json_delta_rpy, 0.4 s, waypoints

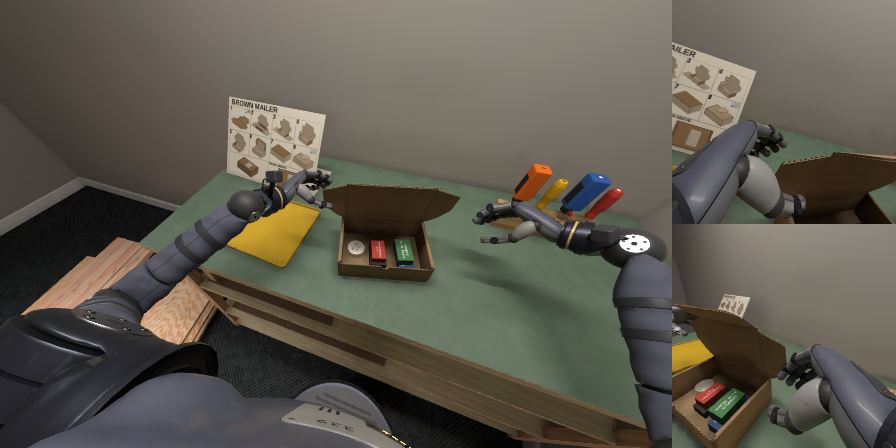R 573 -197 1056, -7 69 -72, 86 41 31, 35, tips 15 22 124, 21 72 126, 4 72 126, -12 72 121, -27 75 109. L 564 203 1068, 39 -77 -51, -92 -35 -19, 69, tips 15 -5 124, 21 -88 126, 4 -89 125, -13 -90 121, -27 -91 109. Base. Head 19 49. Camera 124 26 1475, 62 22 -75, 33 -94 0

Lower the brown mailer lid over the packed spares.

{"right": {"position": {"x": 21.1, "y": -17.4, "z": 1.0}, "rotation": {"roll": 11.4, "pitch": 11.6, "yaw": -18.7}, "thumb": {"thumb_x": 0.1, "thumb_y": -0.1, "thumb_z": 0.4}, "middle": {"middle_x": 0.0, "middle_y": 0.2, "middle_z": 0.4}, "ring": {"ring_x": 0.0, "ring_y": 0.6, "ring_z": 0.0}, "little": {"little_x": -0.1, "little_y": -0.1, "little_z": 0.0}}, "left": {"position": {"x": 51.2, "y": 26.1, "z": -11.1}, "rotation": {"roll": -12.4, "pitch": 6.9, "yaw": -1.9}, "thumb": {"thumb_x": 0.0, "thumb_y": 0.1, "thumb_z": 0.0}, "index": {"index_x": 0.0, "index_y": -0.7, "index_z": 0.0}, "middle": {"middle_x": 0.0, "middle_y": 0.9, "middle_z": 0.0}, "ring": {"ring_x": 0.1, "ring_y": 0.5, "ring_z": 0.1}, "little": {"little_x": -0.1, "little_y": -0.9, "little_z": -0.3}}, "base": {"forward": 0.2, "left": 0.0, "turn_left": 0.0}, "head": {"pan": -0.8, "tilt": 0.0}}
